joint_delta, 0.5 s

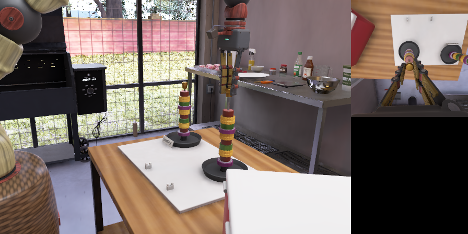R joints 11 34 6 65 1 76 -11, 733 -128 309, -1 1 -100, -1 100 1, 22. Torso joints 304. Camera 117 -834 487, 49 82 -29, 86 -51 1

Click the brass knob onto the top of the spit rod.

R500498515518500468500478
